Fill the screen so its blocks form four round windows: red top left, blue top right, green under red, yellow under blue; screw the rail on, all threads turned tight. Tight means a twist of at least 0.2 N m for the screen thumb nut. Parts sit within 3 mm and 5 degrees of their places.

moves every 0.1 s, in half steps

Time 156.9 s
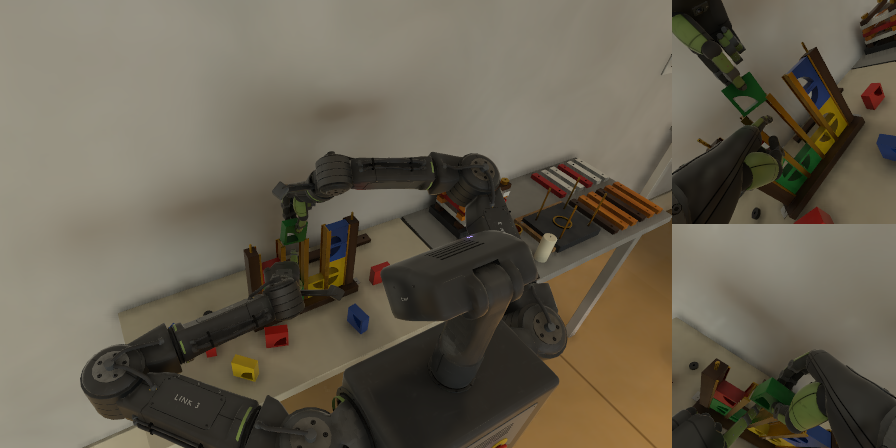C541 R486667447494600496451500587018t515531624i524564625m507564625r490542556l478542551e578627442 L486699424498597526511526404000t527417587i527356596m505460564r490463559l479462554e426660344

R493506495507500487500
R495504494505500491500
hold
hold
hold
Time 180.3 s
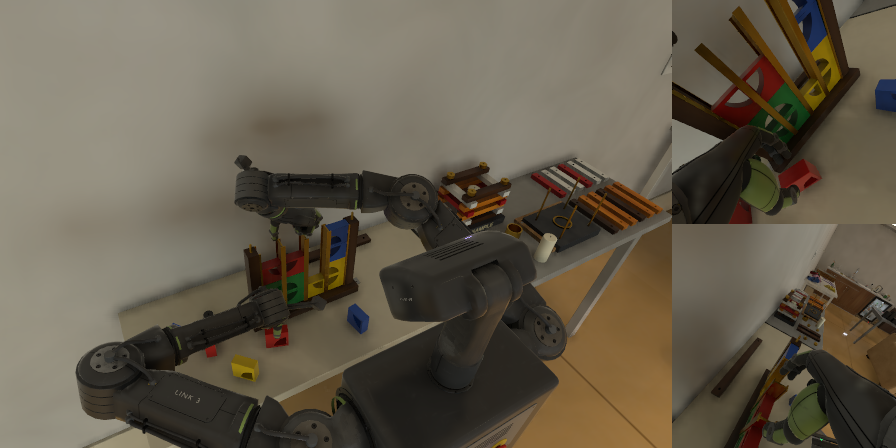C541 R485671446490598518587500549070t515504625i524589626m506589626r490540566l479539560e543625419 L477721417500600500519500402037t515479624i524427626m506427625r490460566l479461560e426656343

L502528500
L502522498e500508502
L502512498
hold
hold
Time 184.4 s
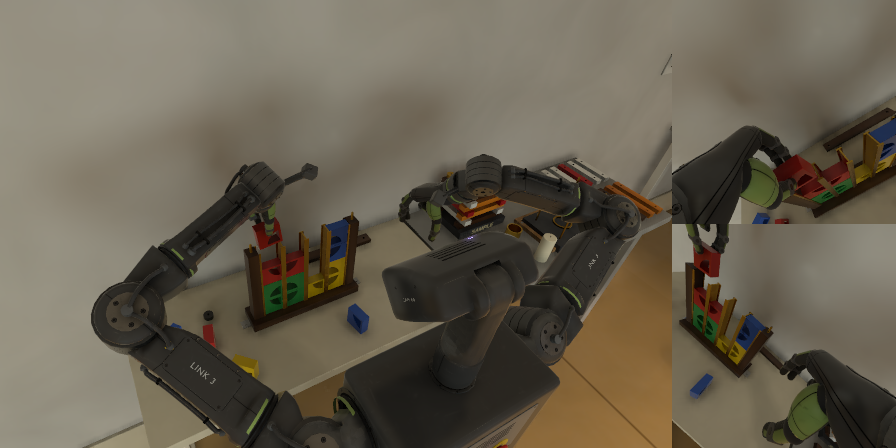C541 R559666449498600498435500576070t515504625i524589626m506589626r490540566l479539560e650639427 L472660438511599506548500412018t515470624i524437626m506436625r490457556l478458551e436629350

R526504502504466496500
R517502509504470498500
R505500514502478500500
R499500510502488500500
R496498504
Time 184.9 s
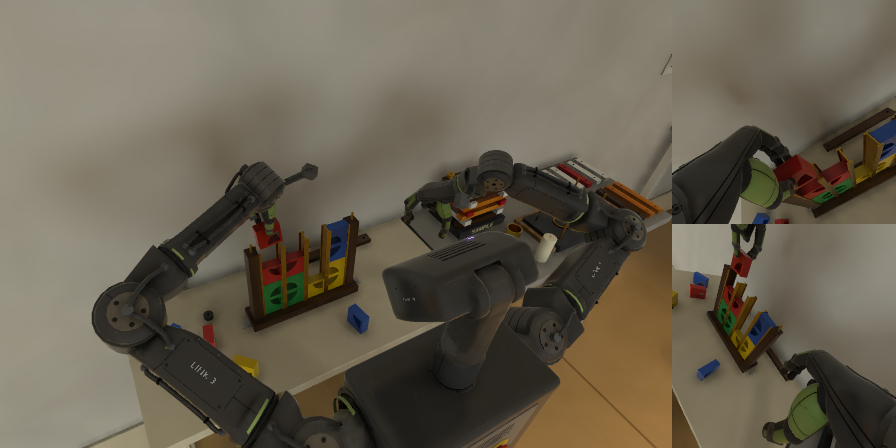C541 R563667452500600500419500559070t515504625i524589626m506589626r490540566l479539560e654645425 L472660438511599506548500412018t515470624i524437626m506436625r490457556l478458551e436629350

L500498496
hold
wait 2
R500498496
R497498494 L496498496
R495496494500498500500
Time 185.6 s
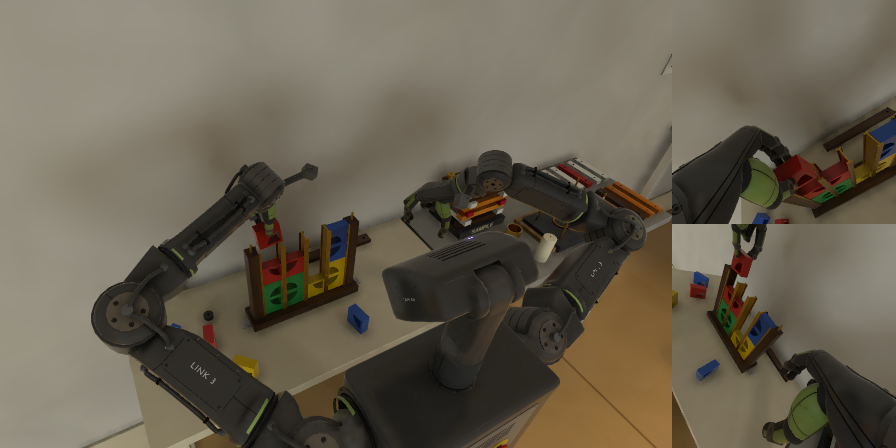C541 R563667452500600500419500559070t515504625i524589626m506589626r490540566l479539560e654645426 L472660438511599506548500412018t515470624i524437626m506436625r490457556l478458551e436629350

hold
L500498496
hold
hold
L500504500502498502500
L498512502502496502500
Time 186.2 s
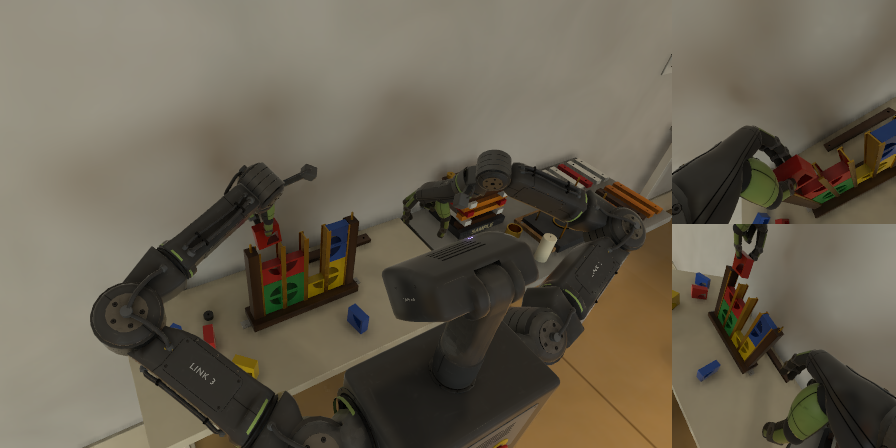C541 R562667452500600500419500558070t515504625i524589626m506589626r490540566l479539560e653644426 L471660438510599507549501413018t515470624i524437626m506436625r490457556l478458551e436629350

L498514500
L500512498
L498508496
L493504495
L498504496499500506500e504490500
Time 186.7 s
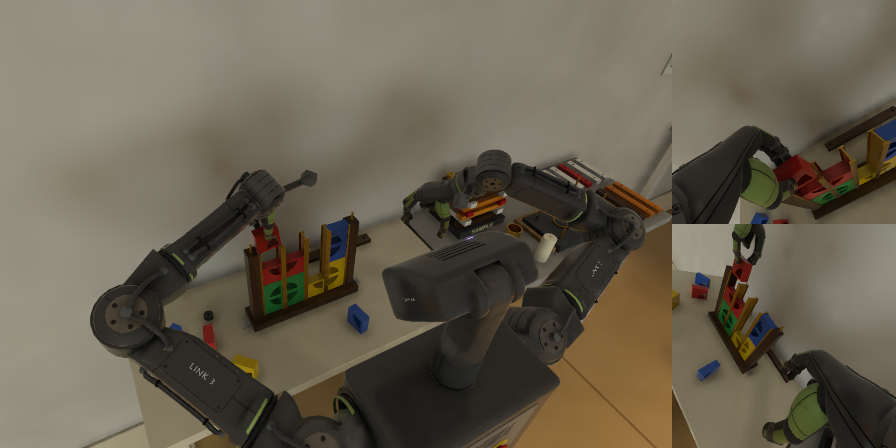C541 R562667452500600500419500558070t515504625i524589626m506589626r490540566l479539560e653644426 L471664438510599507550501413018t515470624i524437626m506436625r490457556l478458551e435630350

L504506500495500512500
L508506501493500513500
L508508503493500513500
L506504501495500510500
R500498496 L504500498
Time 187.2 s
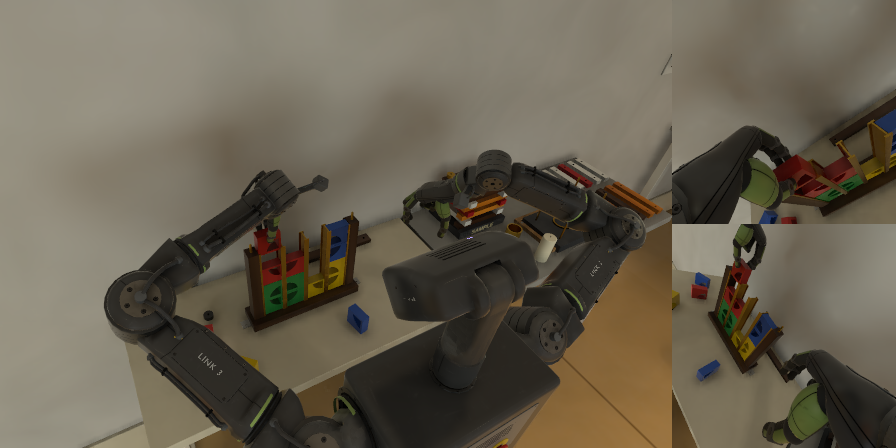C541 R562667452500600500419500558070t515504625i524589626m506589626r490540566l479539560e653644426 L472666439499600502549502413018t514470624i524437626m506436625r490457556l478458551e439627354

hold
hold
hold
hold
L500514498
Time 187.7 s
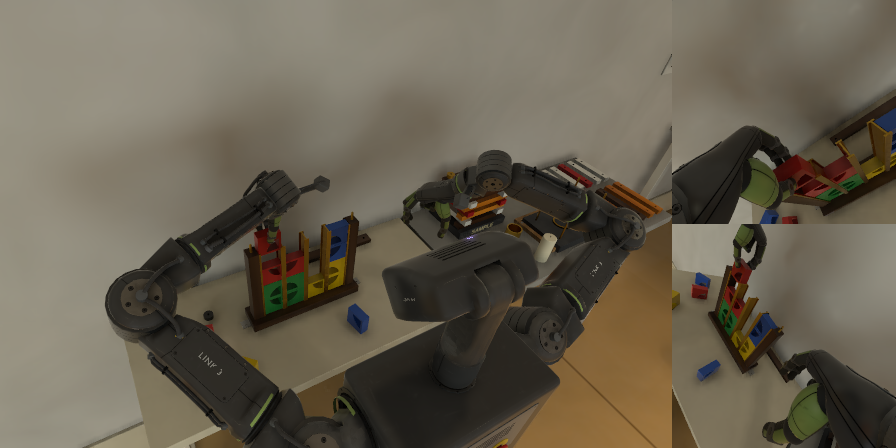C541 R562667452500600500419500558070t515504625i524589626m506589626r490540566l479539560e653644426 L472666439499600502550502413018t514470624i524437626m506436625r490457556l478458551e439627355

L500532498
L498540496
L500540496
L500532496
L500522498
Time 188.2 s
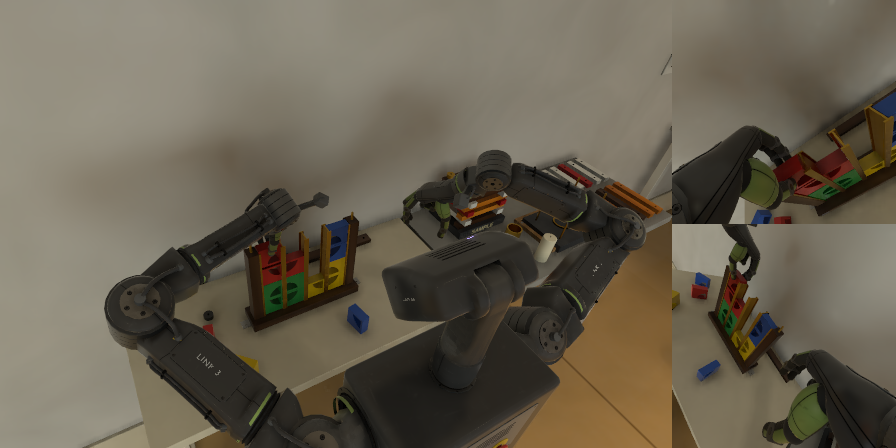C541 R562667452500600500419500558070t515504625i524589626m506589626r490540566l479539560e653644426 L472677439499600502550502413018t514470624i524437626m506436625r490457556l478458551e437632355

L500512498
hold
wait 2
Lt501487496i499507498m500507497
Lt500499500i500501500m500501500
Lt500502500i500498500m500498500
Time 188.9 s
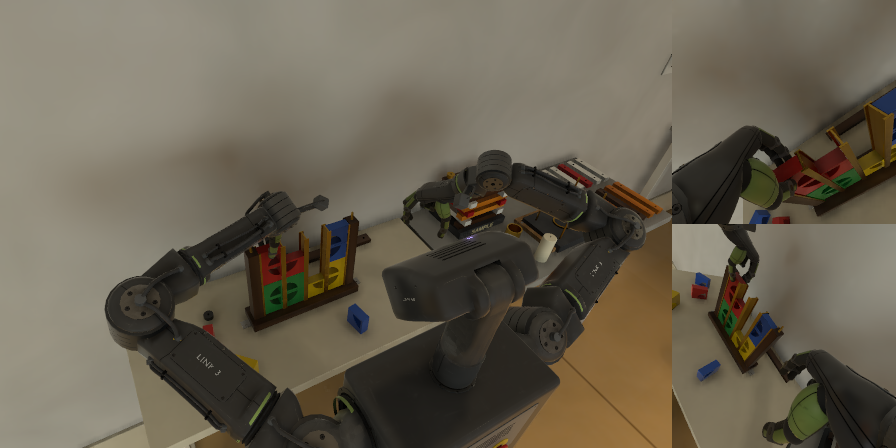C541 R562667452500600500419500558070t515504625i524589626m506589626r490540566l479539560e653644426 L472678439499600502549502413021t514471624i524436626m506436626r490457556l478458551e437633356

Lt500503500i500496500m500496500
Lt500508500i500490500m500491500r500501502l500501501
Lt501508500m500492500r500500504l500500503
Lt501506500i500495500m500495500r500501504l500502505
Lt500502500r500503504l500501503
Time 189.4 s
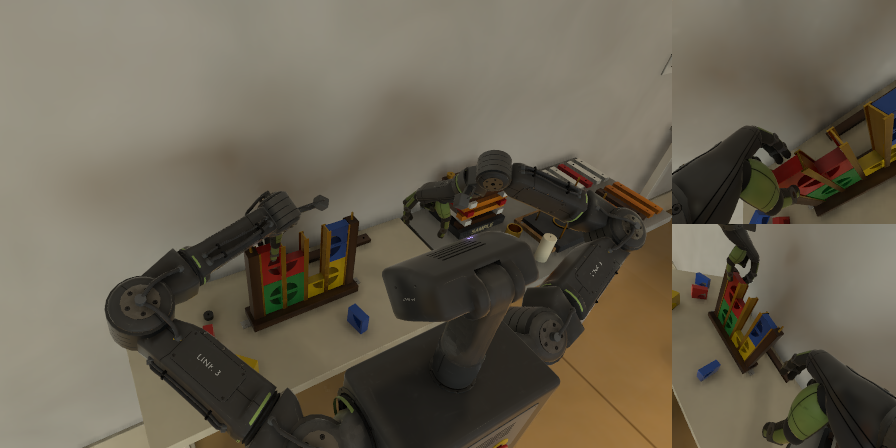C541 R562667452500600500419500558070t515504625i524589626m506589626r490540566l479539560e653644426 L472678439499600502549502413038t515480624i524426626m506427626r490458560l478460555e437633356

Lr500502504l501502504
Lr500501505
Ll501501503
hold
L500488496l500500501
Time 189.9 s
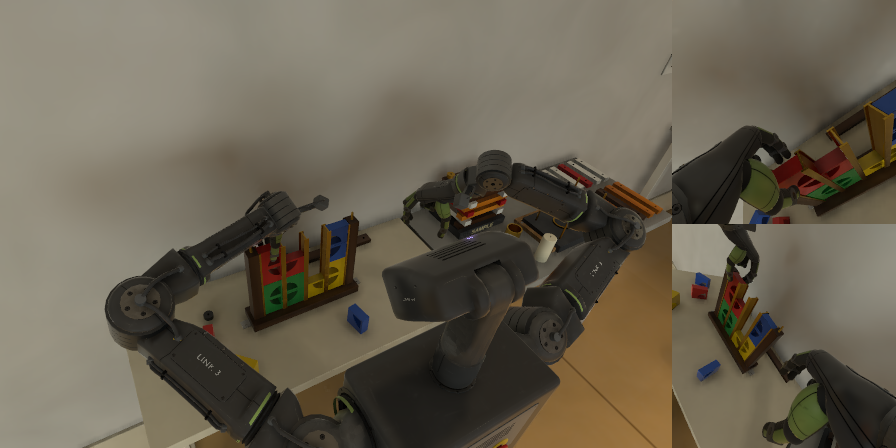C541 R562667452500600500419500558070t515504625i524589626m506589626r490540566l479539560e653644426 L472678439499600502549502413038t515480624i524426626m506427626r490460566l479461559e437633356

L500472496
L498458496500502500500e508478495
L496450496500504500500
L485454489500512500500
L468466481500524500500
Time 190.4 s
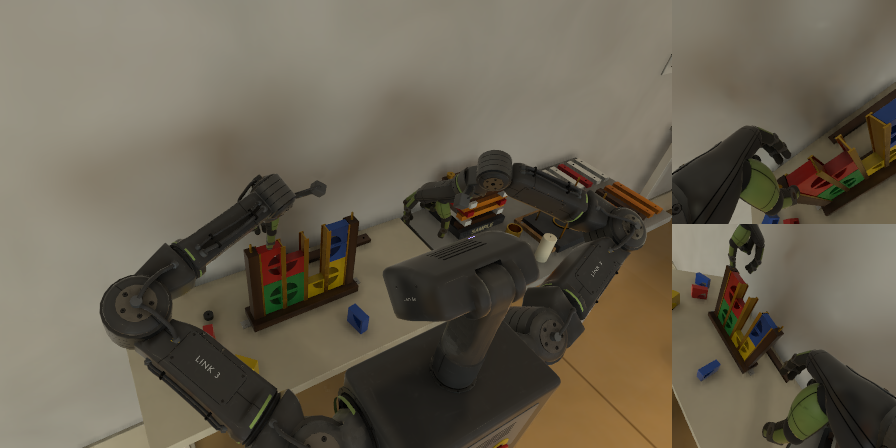C541 R563667452500600500419500558070t515504625i524589626m506589626r490540566l479539560e653644426 L470667438499600501543502410038t515480624i524427626m506427626r490460566l478461559e437629353

L453480472500532498500
L445490467502534498500
L443502465502534500500
L445508465502534500500
L447514467500534500500
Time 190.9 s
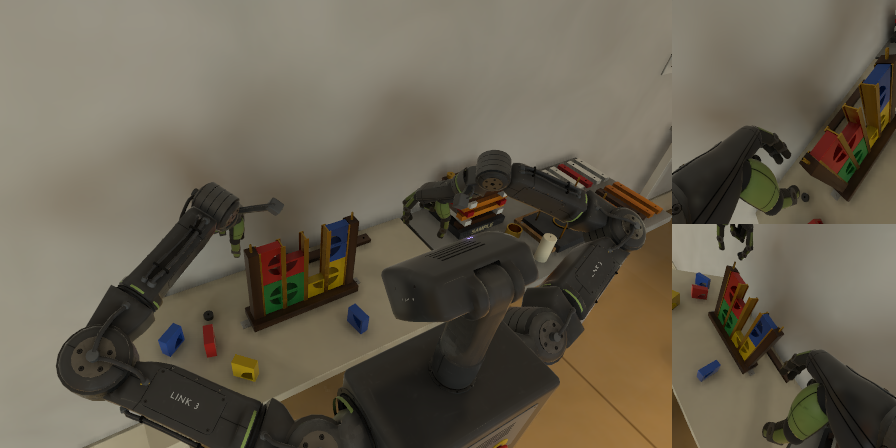C541 R562667452500600500419500558070t515504625i524589626m506589626r490540566l479539560e653644426 L455667430500600502512502401038t515480624i524427626m506427626r490460566l478461559e428637338

L451518468500536500500e482530451
L455524472500536500500
L459526474500534500500
L466530475500534500500
L470532479500536500500
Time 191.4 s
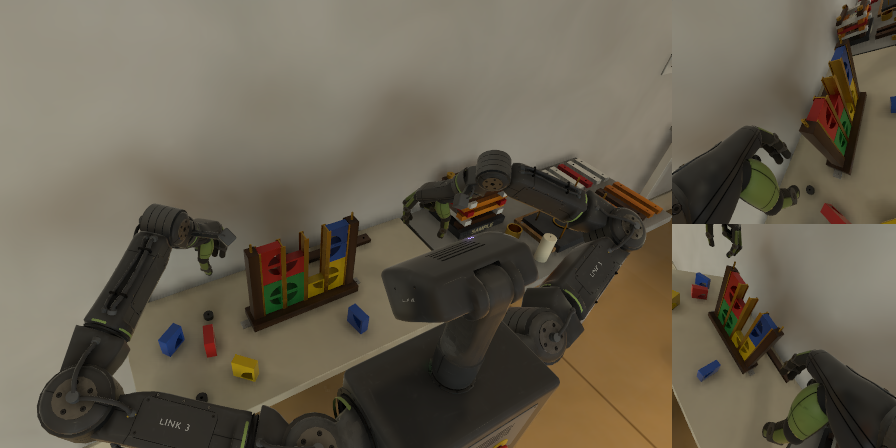C541 R562667452500600500419500558070t515504625i524589626m506589626r490540566l479539560e653644426 L444674423501600502479502402038t515480624i524427626m506427626r490460566l478461559e424646327

L474534480500536500500
L478536482500534500500
L482538484500534502500
L486538483500536502500
L488536483500536500500
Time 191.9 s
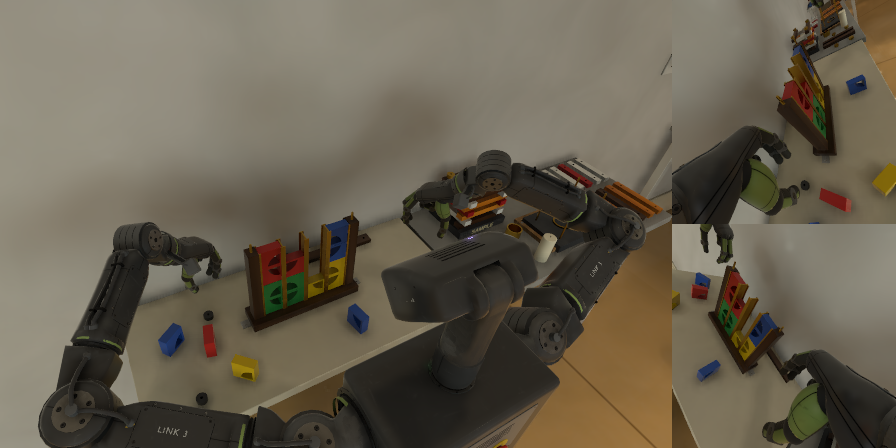C541 R562667452500600500419500558070t515504625i524589626m506589626r490540566l479539560e653644426 L439685419502600501447502415038t515480624i524427626m506427626r490460566l478461559e423653326

L491538485500534500500e499514508
L493538487500534502500e501508506
L495536484500536502500e501512510
Re500494498 L499536484498536500500
L501536486500534500500
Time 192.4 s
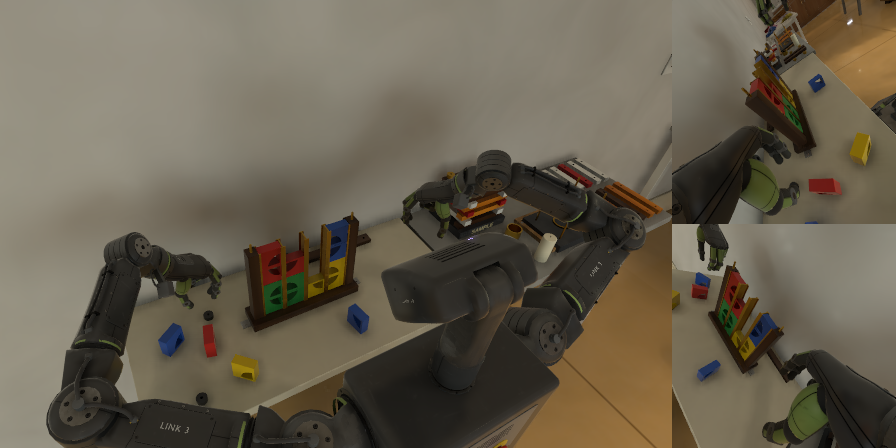C541 R562667452500600500419500558070t515504625i524589626m506589626r490540566l479539560e653644426 L437696415502600500422501437038t515480624i524427626m506427626r490460566l478461559e423657328

L501540486500534502500
L501544486500536502500
L503548488500536502500
L503558488500534502500
L503556490500526500500
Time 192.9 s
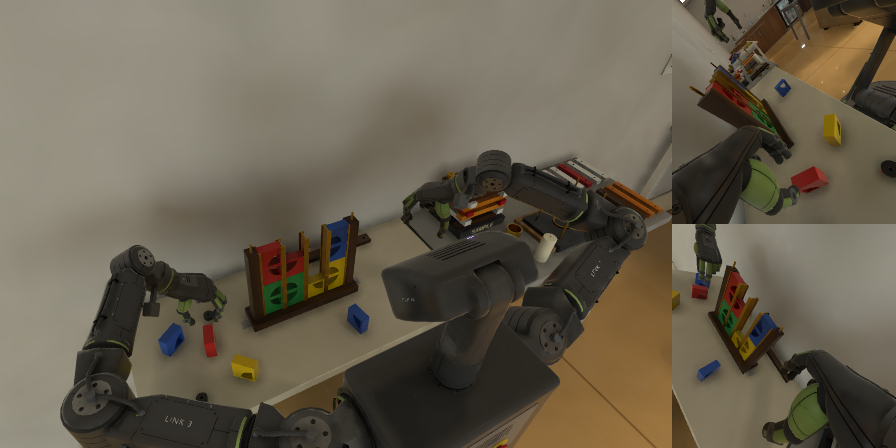C541 R562667452500600500419500558070t515504625i524589626m506589626r490540566l479539560e654644425 L437710412500600500406500465038t515480624i524427626m506427626r490460566l478461559e423662333

L501544494500516500500
L502528496500510500500
L502514498
L500504500
L500500500500500502500
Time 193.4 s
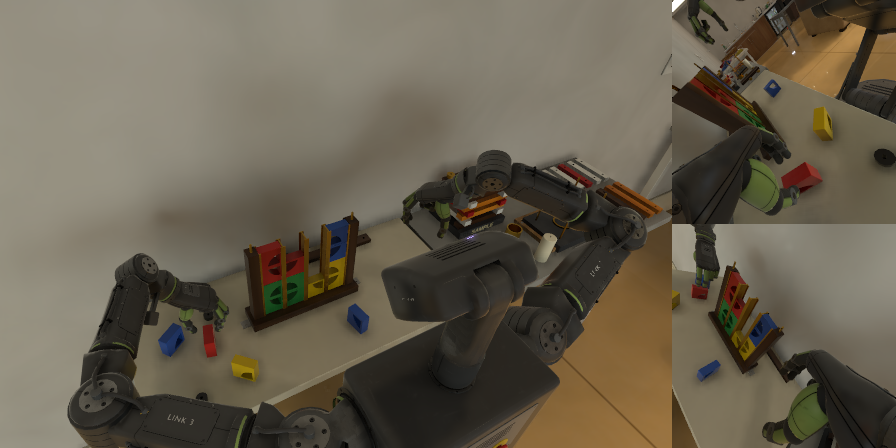C541 R562667452500600500419500558070t515504625i524589626m506589626r490540566l479539560e654644425 L437716412501600500404501471038t515480624i524427626m506427626r490460566l478461559e424666335

hold
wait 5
L502498500
hold
hold
hold
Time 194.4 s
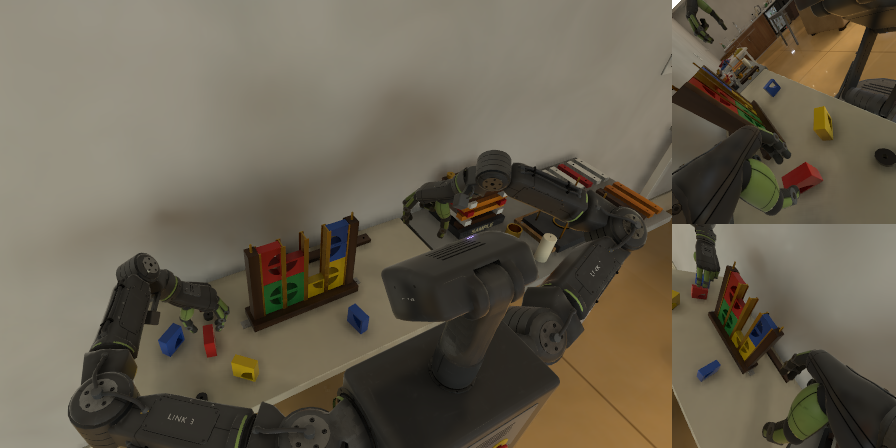C541 R562667452500600500419500558070t515504625i524589626m506589626r490540566l479539560e654644425 L437716412500600500404500472038t515480624i524427626m506427626r490460566l478461559e424666335

L502510500
L502524504500502500500
L502530504
L502530502500500502500
L500526498
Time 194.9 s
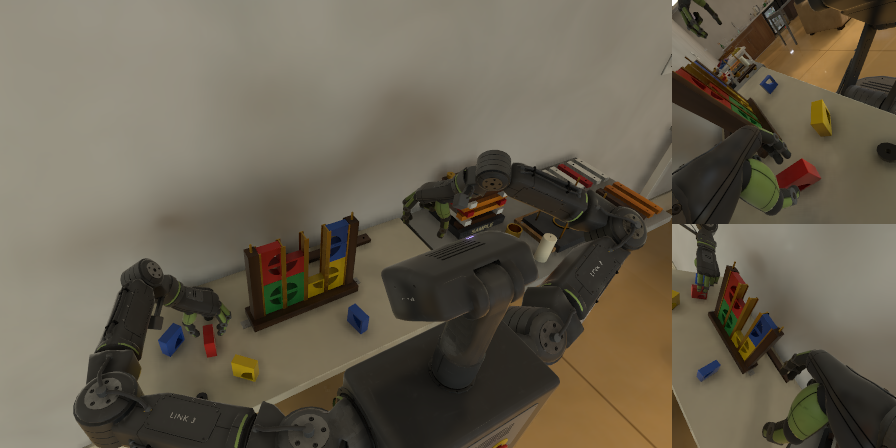C541 R562667452500600500419500558070t515504625i524589626m506589626r490540566l479539560e654644425 L438722413500600500404500472038t515480624i524427626m506427626r490460566l478461559e424668337

L500522498
L500512498
hold
hold
hold
Lt500488500i500514500m500513500
